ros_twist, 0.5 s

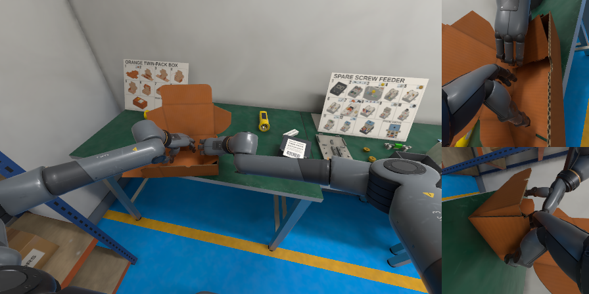R 634 129 850, 66 16 -74, -16 98 7, 54, tips 17 13 124, 27 86 124, 6 81 125, -16 81 121. L 594 256 848, 18 17 -97, -77 64 -4, 87, tips 17 5 123, 28 -99 125, 6 -98 124, -17 -99 121. Base. Head 9 43. Camera 130 13 1353, 72 12 -68, 16 -99 0

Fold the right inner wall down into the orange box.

right_twist: {linear: {x: 0.000, y: 0.000, z: 0.010}, angular: {x: 0.00, y: 0.00, z: 0.00}}
right_gripper: {position: 0.051}
right_thumb: {thumb_x: 0.000, thumb_y: 0.000, thumb_z: 0.000}
right_index: {index_x: 0.000, index_y: -0.006, index_z: 0.000}
right_middle: {middle_x: 0.000, middle_y: 0.000, middle_z: 0.000}
right_ring: {ring_x: 0.000, ring_y: 0.000, ring_z: 0.000}
left_twist: {linear: {x: -0.012, y: 0.012, z: 0.076}, angular: {x: -0.06, y: 0.04, z: 0.06}}
left_gripper: {position: 0.096}
left_thumb: {thumb_x: -0.001, thumb_y: 0.032, thumb_z: -0.010}
left_index: {index_x: 0.003, index_y: -0.032, index_z: -0.010}
left_middle: {middle_x: 0.000, middle_y: -0.033, middle_z: -0.008}
left_ring: {ring_x: -0.002, ring_y: -0.034, ring_z: -0.007}
cmd_vel: {linear: {x: 0.000, y: 0.000}, angular: {z: 0.000}}
head: {pan: 0.00, tilt: 0.00}
